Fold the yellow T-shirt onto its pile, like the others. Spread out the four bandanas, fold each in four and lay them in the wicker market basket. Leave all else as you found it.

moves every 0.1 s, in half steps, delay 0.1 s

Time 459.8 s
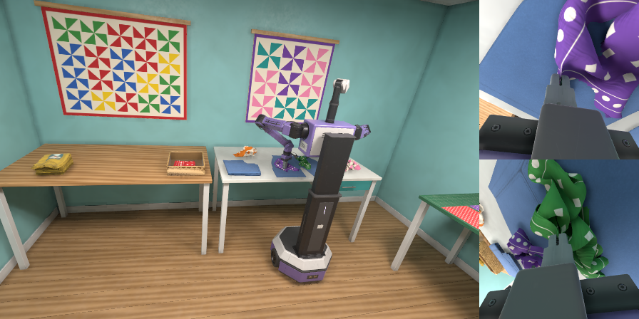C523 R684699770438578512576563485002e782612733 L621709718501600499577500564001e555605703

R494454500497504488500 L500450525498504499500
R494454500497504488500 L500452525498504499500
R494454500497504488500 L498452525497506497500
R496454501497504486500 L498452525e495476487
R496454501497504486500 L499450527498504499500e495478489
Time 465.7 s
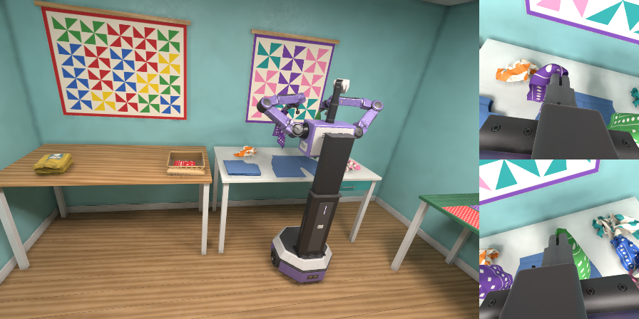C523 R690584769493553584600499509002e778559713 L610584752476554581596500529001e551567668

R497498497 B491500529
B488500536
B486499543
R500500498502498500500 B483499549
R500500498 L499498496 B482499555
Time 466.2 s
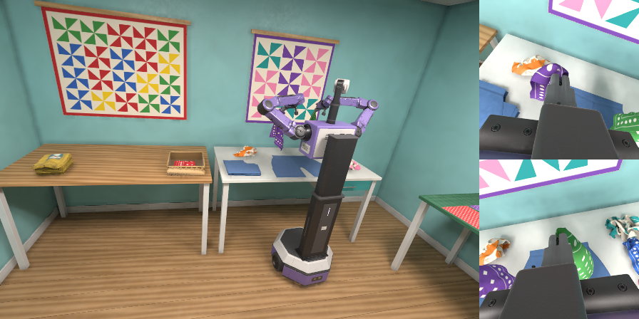C523 R677584765483553583598499521002e771559718 L600584738466554577592500540001e551567649

B480499560
B478499566
L500500498 B476498571
B475498576
B474498579
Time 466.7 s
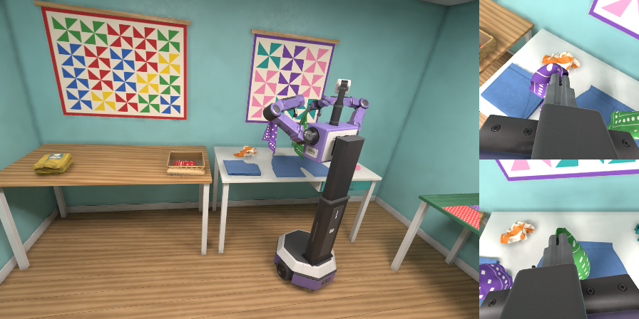C523 R654584751463553577590499543002e757559728 L585584707449554567580500560001e558567611

R500498498 B473498581
L502498500500498502500 B472498584
B471498587
B471497588
L501500498 B471497589
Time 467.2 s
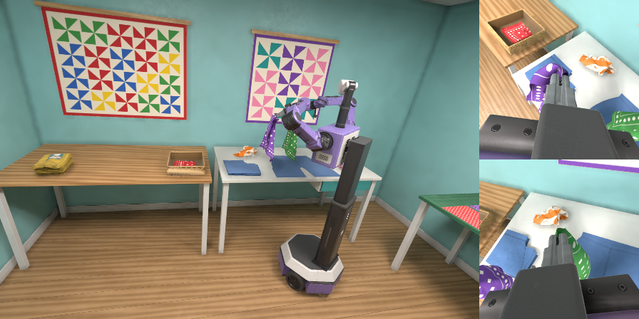C523 R629584727442553563573499568002e735559735 L577584664431553549558501581001e579567565

B471497588
B471497585
B471497585
B472497583
B473498581
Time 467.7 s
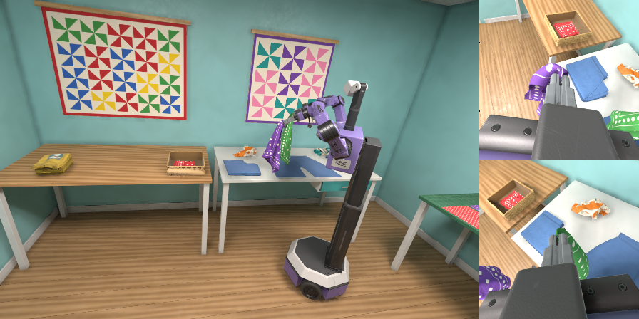C523 R613584694426553541548499588002e711559735 L582584617419553525530501596001e616567525

L500498502 B474498577
B475498574
B476498571
B478498566
R502500501 L500500502 B480498560
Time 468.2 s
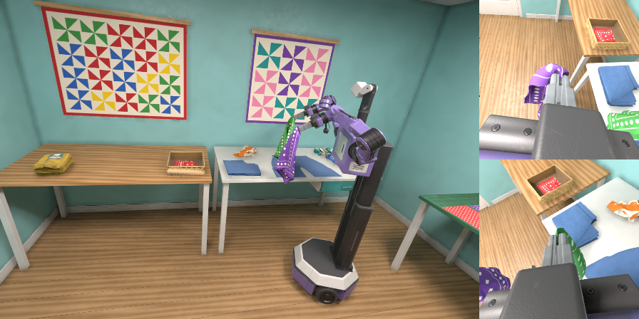C523 R608584660417553518520499598002e687559727 L601584579415553500500501600001e665567498

B482498554
B484499548
B487499542
R499500502 L499500502 B489499536
L499500502 B491499529
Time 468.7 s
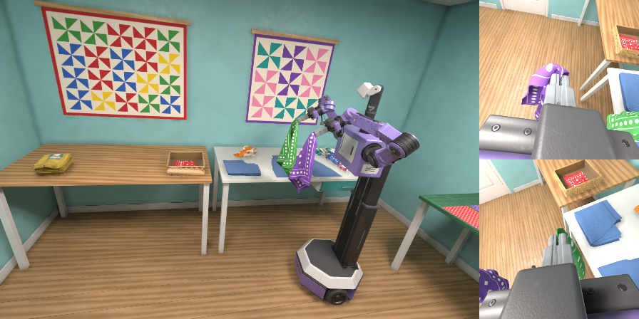C523 R610584643415553505505499600002e678559722 L615584561416553487485501599001e689567491

R499500502 B493499522
L499500502 B496499514
R499500504
L497500503
hold
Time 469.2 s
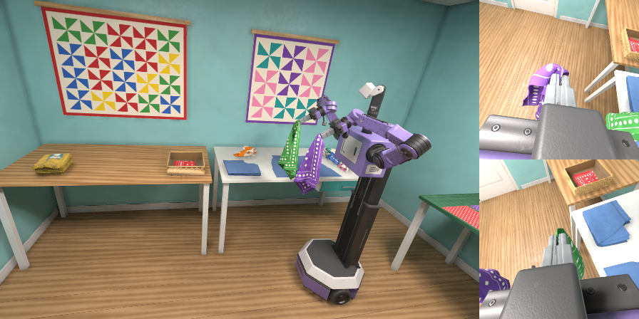C523 R611584637415553500499499600002e674559719 L620584556417553482480501598001e700567490

hold
hold
hold
B500500500
hold
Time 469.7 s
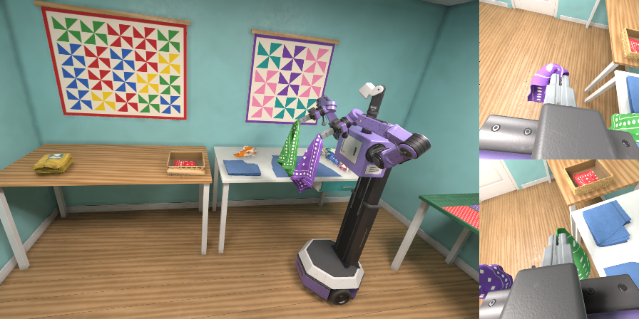C523 R610584637415553500499499600002e674559719 L620584555417553482479501598001e700567490

B502500500
B506500500
B510500501
B513500502
B517500504
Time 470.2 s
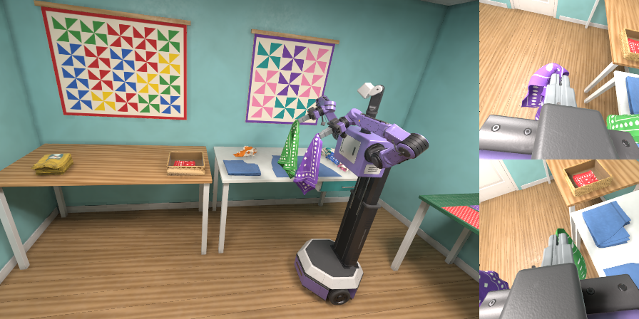C523 R607584637415552500500499600002e671559719 L617584556417553483480501598001e696567489

B521500505
B524500506
B527500506
B531501506
B535501507
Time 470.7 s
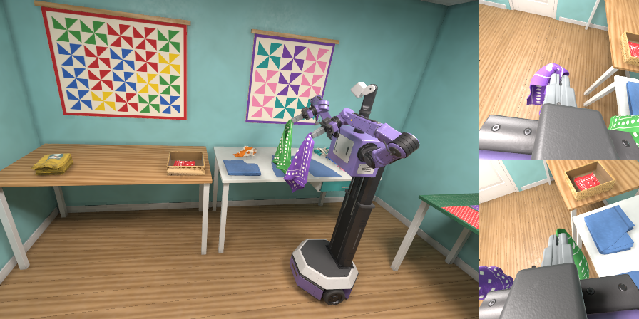C523 R594584636415552500499499600002e658559718 L604584554417553482479501598001e683567488

B538501507
B541501505
B544501506
B548501505
B551501505
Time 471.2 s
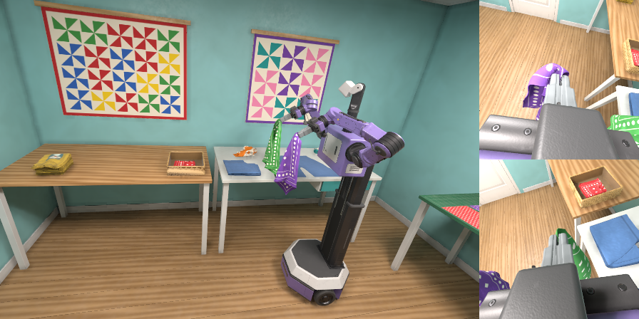C523 R575584632415553499498499600002e640559715 L586584551417553481478501598001e668567486

B553501504
B556501504
B559501503
B562501503
B563501503
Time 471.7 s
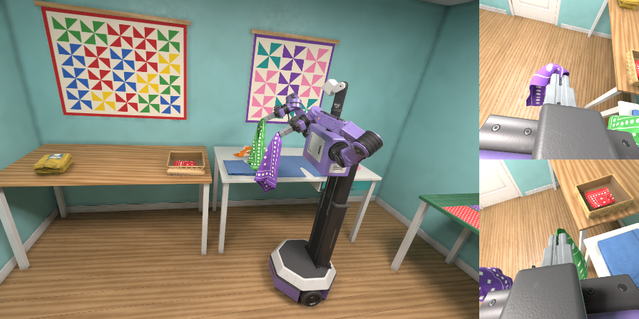C523 R543584626415553497496499600002e604559710 L555584545418553480476501597001e637567481

B566501503
B568501503
B570501503
B571501503
B573501503
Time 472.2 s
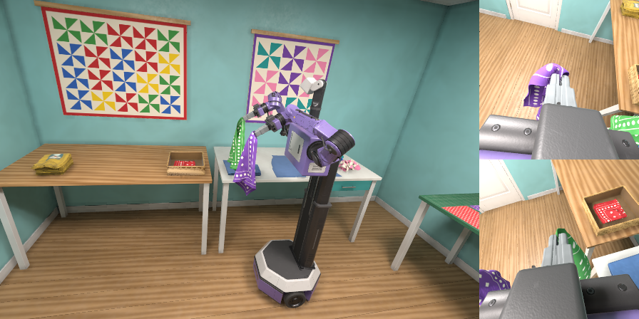C523 R511584620415553496495499600002e575559705 L525584539418553478475501597001e611567477

B575501503
B576501504
B577500504
B578500504
B580500504
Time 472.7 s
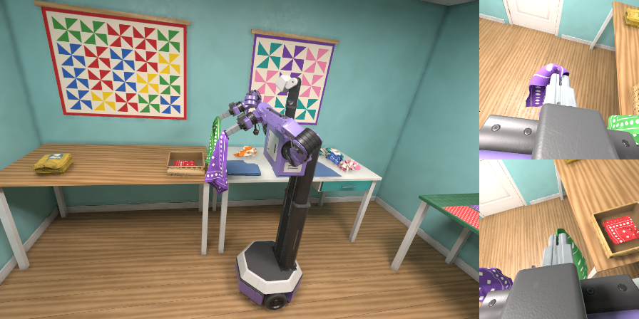C523 R472584612415553495493499600002e535559698 L487584531418553477473501596001e574567471

B580501506
B580501506
B580501505
B581500503
B581500504
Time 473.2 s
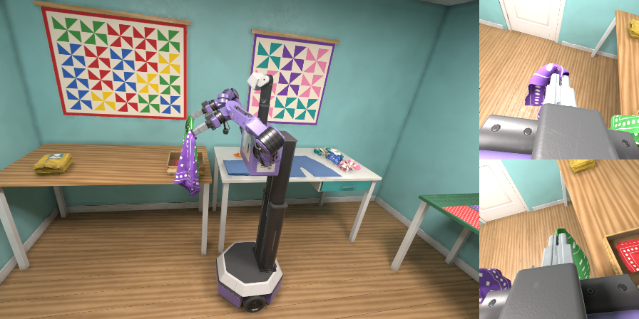C523 R431584602415553493491499600002e492559690 L447584522419553475471501596001e536567464

B581500505
B580501506
B579501506
B579501505
B578500504
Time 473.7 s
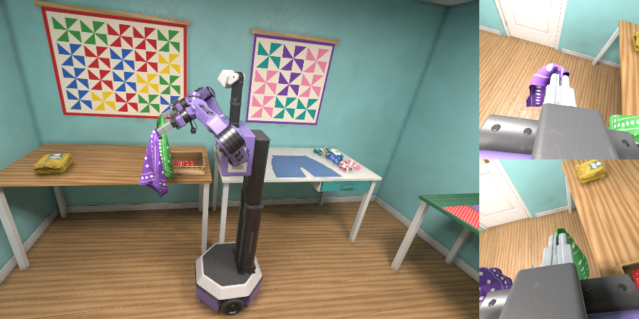C523 R389584592415553491489499599002e449559681 L408584512419553474469501595001e498567455

B577500504
B575500505
B574501506
B573501505
B571500504
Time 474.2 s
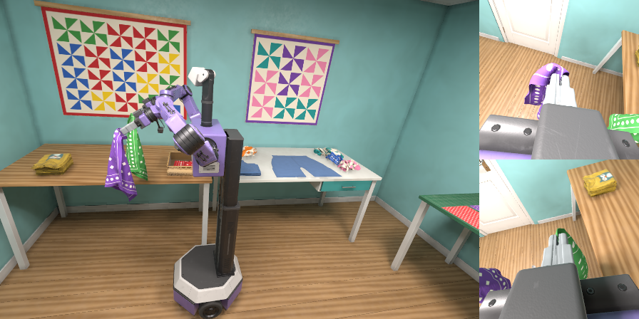C523 R351584582416553490487499599002e408559672 L370584502420553472468501595001e461567447

B569500502
B567500504
B565500505
B563500505
B560500505
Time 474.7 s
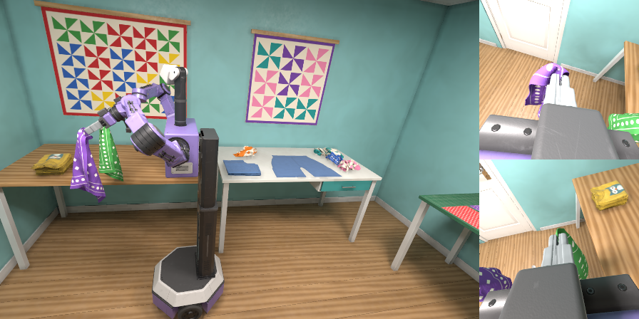C523 R316584573416553489486499599002e372559663 L337584493420553471467501594001e428567439

B558500505
B555500504
B552500504
B549500503
B547500503
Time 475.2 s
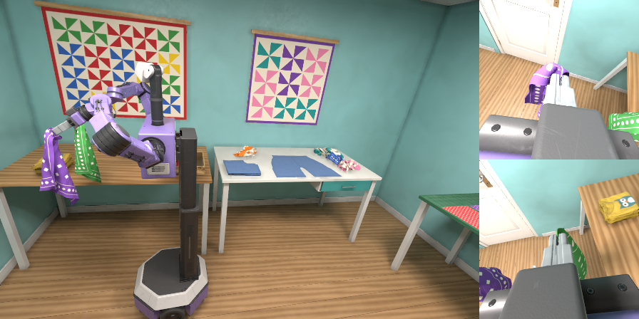C523 R286584563416553487485499599002e337559654 L308584484421553470465501594001e397567431

B544500503
B540500503
B536500503
B533500503
B530500502
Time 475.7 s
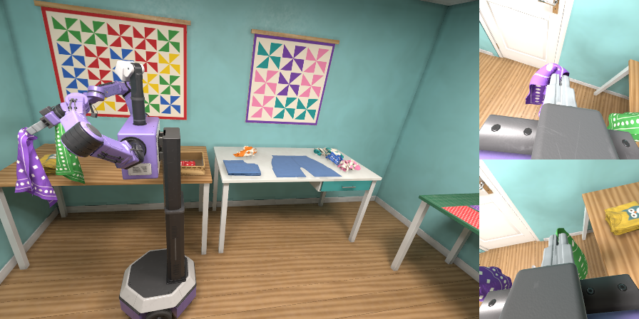C523 R266584557416553487484499599002e317559648 L289584478421553469464501593001e378567426

B526500502
B523500501
B519500501
B516500501
B512500501
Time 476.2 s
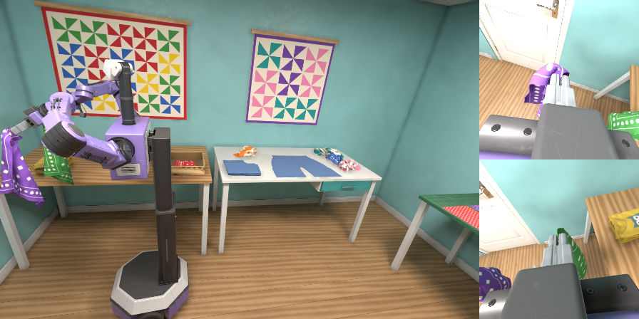C523 R255584553416553486483499599002e305559645 L278584475421553469464501593001e368567423

B508500501
B504500501
hold
hold
hold
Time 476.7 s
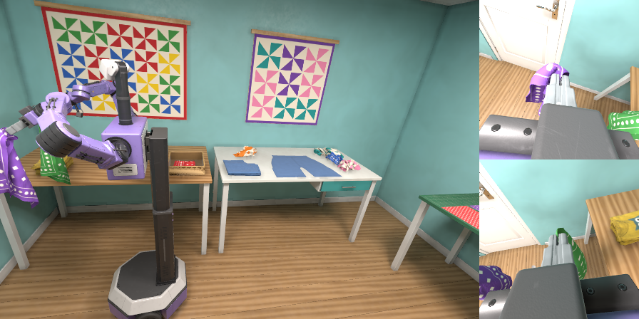C523 R253584553416553486483499599002e303559644 L276584474421553469464501593001e366567422

hold
hold
hold
hold
hold
